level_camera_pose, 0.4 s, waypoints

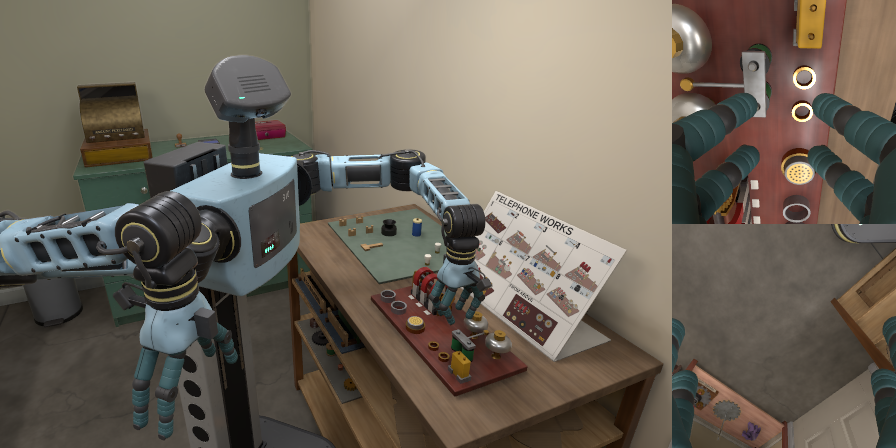R -192 424 443, 0 100 1, 38 -1 92, 112, tips 19 -66 131, 19 66 131, -19 66 131, -19 -66 131. L 261 593 835, 2 100 -1, -92 2 -39, 31, tips 19 24 131, 19 -23 131, -19 -24 131, -19 24 131. Base. Camera 735, 0 41 91, 100 1 0
R452606361500600501538499592112t500500500i500500500m500500500r500500500 L565648459502600499408502461031t500500500i500500500m500500500r500500500 B500500500

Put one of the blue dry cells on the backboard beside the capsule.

L567648499501600500410501456032
